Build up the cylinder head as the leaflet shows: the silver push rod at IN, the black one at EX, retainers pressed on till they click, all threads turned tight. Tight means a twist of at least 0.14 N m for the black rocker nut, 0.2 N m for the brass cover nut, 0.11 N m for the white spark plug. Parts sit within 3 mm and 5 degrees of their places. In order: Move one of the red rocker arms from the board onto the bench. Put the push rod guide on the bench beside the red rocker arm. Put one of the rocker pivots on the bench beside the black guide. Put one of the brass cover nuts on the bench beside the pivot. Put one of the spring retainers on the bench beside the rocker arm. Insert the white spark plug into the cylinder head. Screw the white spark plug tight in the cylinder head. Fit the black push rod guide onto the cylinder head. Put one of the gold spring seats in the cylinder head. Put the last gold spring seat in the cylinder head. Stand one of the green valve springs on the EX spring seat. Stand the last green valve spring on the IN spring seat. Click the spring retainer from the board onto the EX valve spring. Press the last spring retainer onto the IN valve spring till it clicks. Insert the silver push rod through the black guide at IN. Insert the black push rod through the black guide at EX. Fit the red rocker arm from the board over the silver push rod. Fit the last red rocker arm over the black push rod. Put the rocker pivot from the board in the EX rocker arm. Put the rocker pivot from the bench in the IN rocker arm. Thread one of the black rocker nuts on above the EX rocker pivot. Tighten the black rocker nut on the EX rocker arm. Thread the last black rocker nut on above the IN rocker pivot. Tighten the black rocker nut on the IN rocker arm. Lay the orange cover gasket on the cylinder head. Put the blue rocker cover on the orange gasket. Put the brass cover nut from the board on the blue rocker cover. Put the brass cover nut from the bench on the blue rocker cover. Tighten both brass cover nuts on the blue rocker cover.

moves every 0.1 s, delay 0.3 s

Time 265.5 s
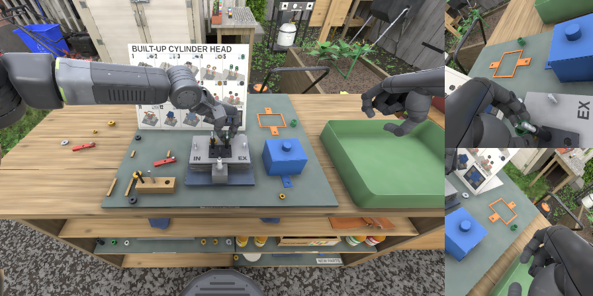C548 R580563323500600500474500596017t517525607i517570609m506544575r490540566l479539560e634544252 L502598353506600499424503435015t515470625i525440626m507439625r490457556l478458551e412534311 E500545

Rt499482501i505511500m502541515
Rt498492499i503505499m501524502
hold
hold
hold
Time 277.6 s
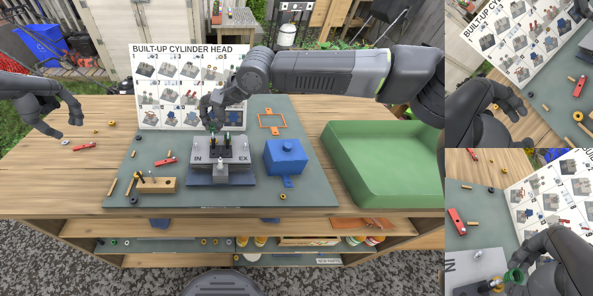C548 R491591353496600498423498564015t516530625i524558626m506562625r490543556l478542551e583535312 L416564323500600500474500403028t515475624i524431625m507432625r490460566l479461559e363543249 E500545

R500510503e506489495
R499507503
R499506503
R500504503
hold
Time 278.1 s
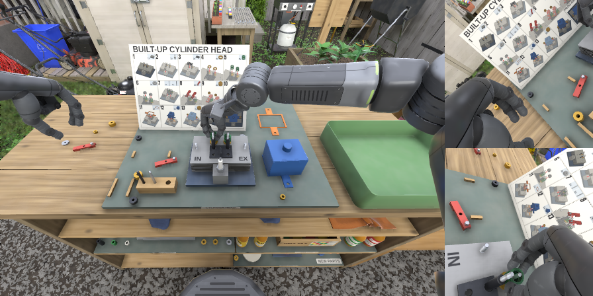C547 R492598353495600498423498564015t515530625i524558626m506562625r490543556l478542551e582537313 L416564323500600500474500403028t515475624i524431625m507432625r490460566l479461559e363543249 E500545

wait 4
R500501504
hold
R500501504
hold
hold
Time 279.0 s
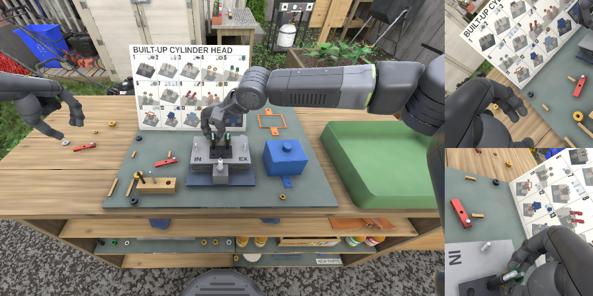C547 R492599353496600498423498564015t515530625i524558626m506562625r490543556l478542551e582538313 L416564323500600500474500403028t515475624i524431625m507432625r490460566l479461559e363543249 E500545

Rt500507498i499496499m500497499
Rt500501500i500499500m500499500
Rt500499500i500501500m500501500
Rt500499500i500502500m500502500
Rt500498500i500502500m500502500
Rt500498500i500503500m500503500
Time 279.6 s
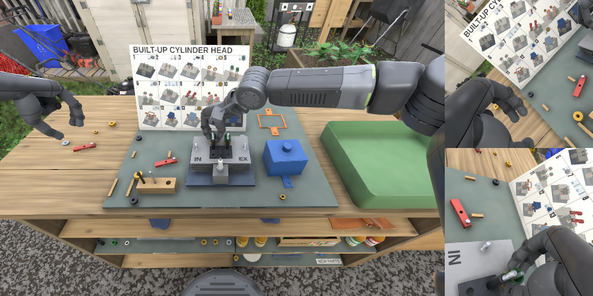C547 R492599354496600498423498564017t515529625i525559626m506562625r490543556l478542551e582538313 L416564323500600500474500403028t515475624i524431625m507432625r490460566l479461559e363543249 E500545

Rt500495499i499508499m500505500r500500503l501498502
Rt500497499m500504500r500499503l501498503
Rt500499500m500502500r500498507l501498506
Ri500501500r500499504l500499505
R499498503t500501500l500499503
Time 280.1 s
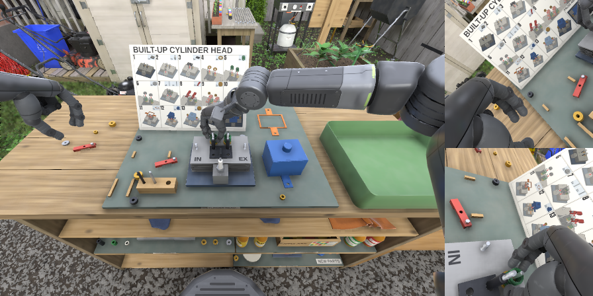C547 R492599354496600498423498564026t515525625i524566625m506567625r490542557l479541552e582538313 L416564323500600500474500403028t515475624i524431625m507432625r490460566l479461559e363543249 E500545

R499492503r500500502l500500502
R500481503
R500467503r500500502l500500502
R500462503r500500502e508470488
R499469503
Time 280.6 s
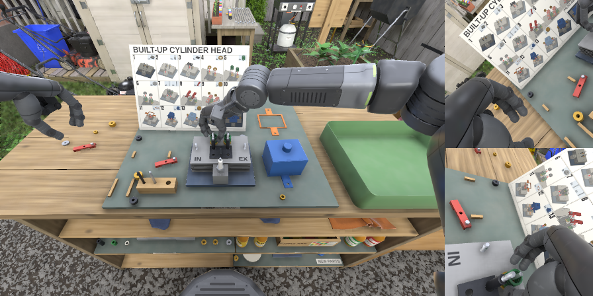C547 R492597353496600498423498564028t515525624i524568625m506568625r490541563l478539558e583537313 L416564323500600500474500403028t515475624i524431625m507432625r490460566l479461559e363543249 E500545

R499482503
R499492503r500499501l501500500
hold
hold
hold
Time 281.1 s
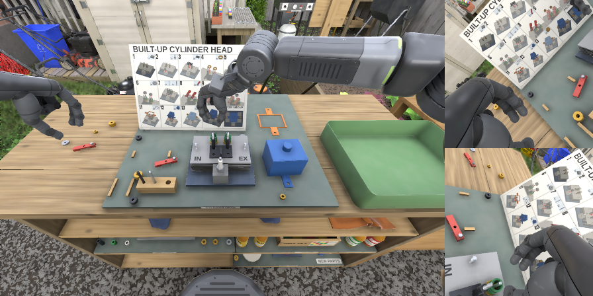C547 R492582353496600498423498564028t515525624i524568625m506568625r490541565l478539560e583531311 L416564323500600500474500403028t515475624i524431625m507432625r490460566l479461559e363543249 E500545

Rt500496501i499506502m500496498
Rt499485502i497518503m499484486
Rt500472501i495529500m499477469
Rt500469498i493529497m500482459
Rt501477497i494519496m501492467
Rm501498484
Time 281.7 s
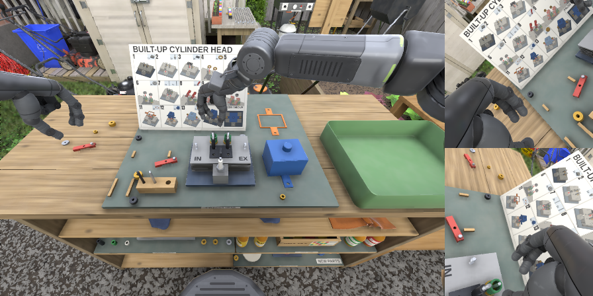C547 R492582353496600498423498564044t514510627i521587628m505551609r490540566l479539560e583531311 L416564323500600500474500403028t515475624i524431625m507432625r490460566l479461559e363543249 E500545

Rm501499494
Rm500500497
R500500503t500507501i500498501
R501498504500501500500t500513502i500492502
R503496505500503500500t500514500i500489502
R508496507500508500500t500512494i500489500
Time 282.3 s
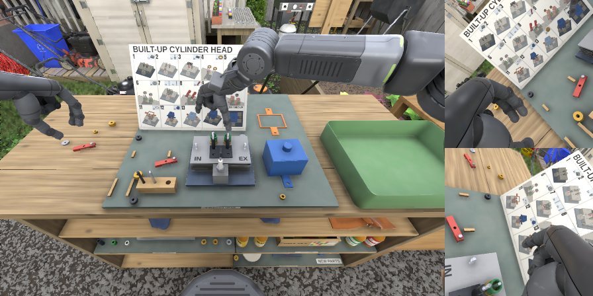C547 R492582353496600498423498564071t515488623i515606624m506543575r490540566l479539560e583531311 L416564323500600500474500403028t515475624i524431625m507432625r490460566l479461559e363543249 E500545

R515500509500514500500t500511489
R522506512500520500500t501512484i500497497
R527512515499525499500t501510488i500494490e513478485
R529514516499527499500t501511493i501489483e511479486
R529515516500527499500t500503497i501490484e509483488
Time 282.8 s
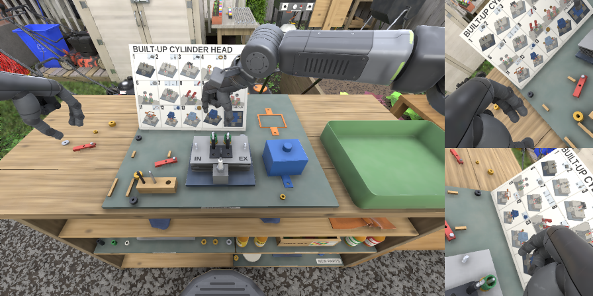C547 R495580355495600499431497572044t516508619i515590626m506543575r490540566l479539560e585528310 L416564323500600500474500403028t515475624i524431625m507432625r490460566l479461559e363543249 E500545

R529516515500527499500t500505499i501491492e508487490
R529516515500527499500t500501499i499501502e507490492
R529515515500527499500t500505499i500499501m500500498r500501498l500500499e505490493
R528516515499527499500t500501500i500496499m500500499r500501500l500501500e503492495
R528516516499528499500t500498500i500500499l500501500e502493496
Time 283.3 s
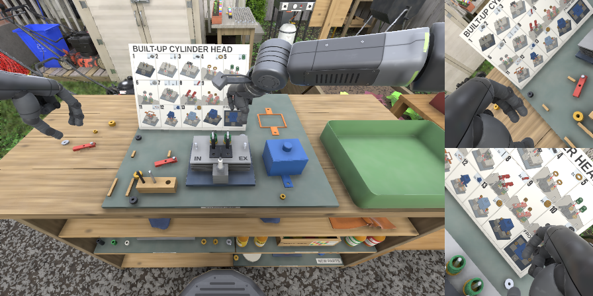C548 R512588362497600501477499597023t517521607i516575608m506543575r490540566l479539560e587524307 L416564323500600500474500403028t515475624i524431625m507432625r490460566l479461559e363543249 E500545

R528516516499527499500t500502499i500496497m500500498r500500498l500500499e501494497
R527516515499527499500t500501500i500497499m500500501r500499500l500499500e499494498
R522517514499528499500t500501500i501496499m500500501
R510516512499527499500t500499501
R497516511499527499500
